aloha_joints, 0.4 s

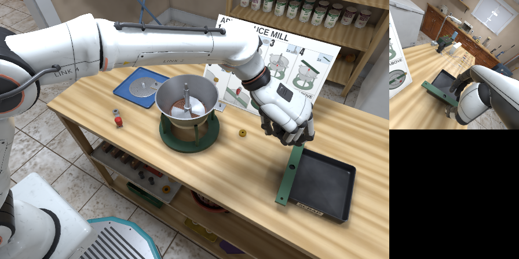R joints 23 29 81 -58 61 60, 670 -383 171, 3 -6 -100, 19 -98 6, 39, tips 21 36 176, 33 97 178, 9 97 178, -14 57 91, -31 56 80. Torso joints 462. Base. Camera 212 -464 729, 46 40 -79, 62 -79 -3
[0.410, 0.502, 1.409, -1.016, 1.064, 1.056, 0.29, 0.021, 0.036, 0.176, 0.033, 0.097, 0.178, 0.009, 0.097, 0.178, -0.014, 0.057, 0.091, -0.031, 0.056, 0.080, 0.462, 0.000, 0.000, 0.000]

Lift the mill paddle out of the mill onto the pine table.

[0.273, 0.358, 1.500, -1.060, 1.226, 1.069, 0.29, 0.021, 0.036, 0.176, 0.033, 0.097, 0.178, 0.009, 0.097, 0.178, -0.014, 0.058, 0.093, -0.030, 0.056, 0.083, 0.462, 0.000, 0.000, 0.000]
